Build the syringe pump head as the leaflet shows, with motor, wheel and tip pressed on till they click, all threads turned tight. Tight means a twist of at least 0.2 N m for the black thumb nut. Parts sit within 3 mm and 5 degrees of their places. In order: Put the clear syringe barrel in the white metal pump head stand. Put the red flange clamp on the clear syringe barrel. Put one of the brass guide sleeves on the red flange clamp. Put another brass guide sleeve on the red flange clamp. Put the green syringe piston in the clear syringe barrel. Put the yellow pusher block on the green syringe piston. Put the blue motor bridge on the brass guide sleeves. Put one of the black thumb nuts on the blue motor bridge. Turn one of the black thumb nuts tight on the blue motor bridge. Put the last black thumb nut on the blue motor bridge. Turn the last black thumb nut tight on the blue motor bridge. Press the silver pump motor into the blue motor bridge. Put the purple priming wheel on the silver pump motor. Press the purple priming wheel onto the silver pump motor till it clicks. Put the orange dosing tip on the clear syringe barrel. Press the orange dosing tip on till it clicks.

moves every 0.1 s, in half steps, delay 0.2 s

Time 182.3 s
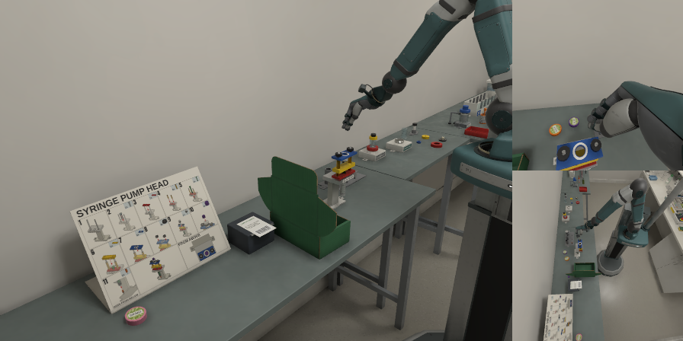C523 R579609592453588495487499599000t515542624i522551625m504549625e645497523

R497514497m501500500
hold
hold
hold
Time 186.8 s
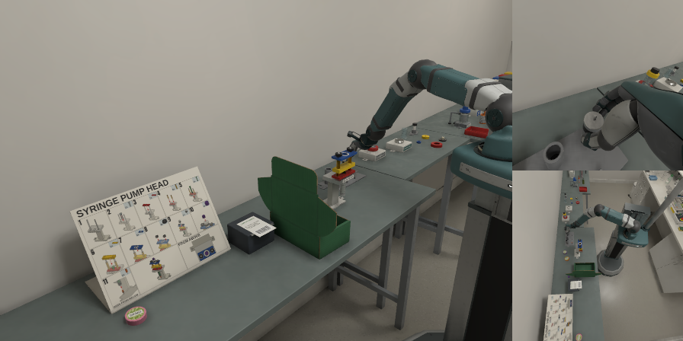C523 R600672670454588511524500597041t515518624i521574626m504574625e638562579

Rt500504500i500494500m500495500
Rt500504500i500494500m500495500
Rt500504500i501500500m500495500
Rt501508498i500493498m500497499
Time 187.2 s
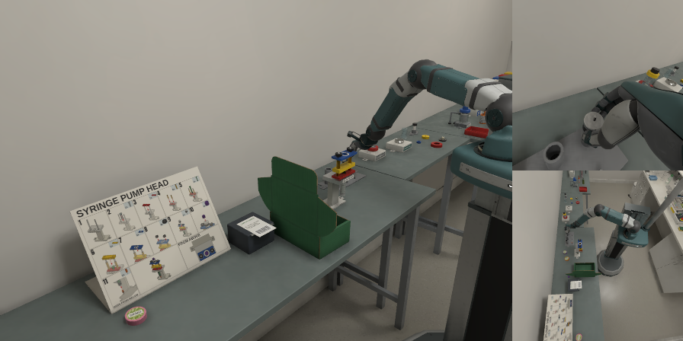C523 R600672670454588512524500597031t515522624i521569626m504568626e638562579

Rt503527492i499482494m501492496
Rt504540483i499472489m501487494
hold
Rt504540483i498472489m500485495
Rt505540482i497472488m500484494
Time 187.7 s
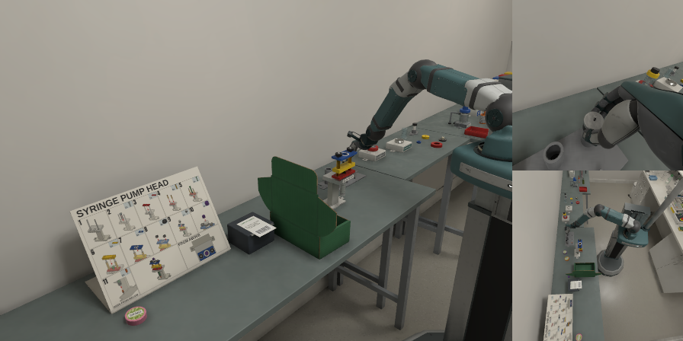C523 R600672670454588511524500597027t515525624i522567625m504567625e638562579

Rt506541481i499470488
Rt505544479i503468487
R500490500t505544478
R500470500t505545478m501484493
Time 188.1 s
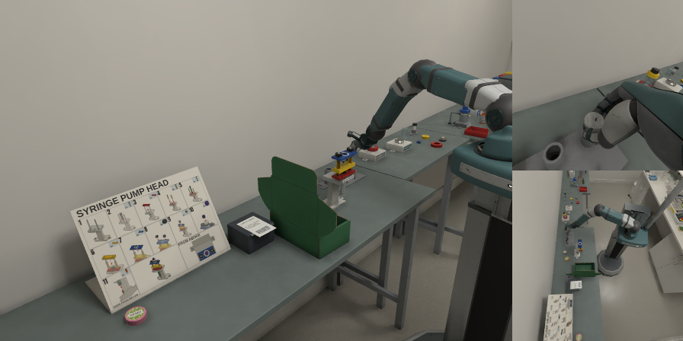C523 R600672670454588511524500597027t516525624i524566625m503567625e638562579

R500450500i498469486
R500436500
R499426493
R494420483500498500500
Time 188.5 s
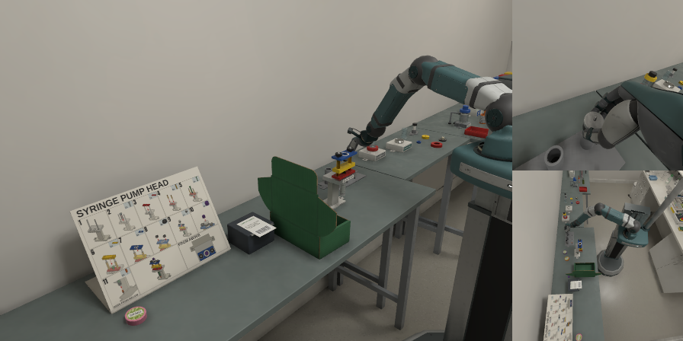C523 R600665670454588512524500597027t515525624i521567625m503567625e639555578

R487418465500496500500
R480420444500494500500
R477424430500492500500
R474428421500492500500
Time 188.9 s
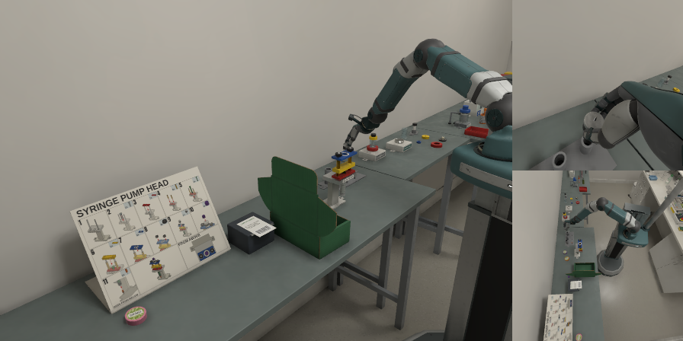C523 R598649665454588511522499597027t515525624i521567625m503567625e639538571

R472432417500492500500
R471434415500490500500
R469438414499490499500
R468440413497488500500
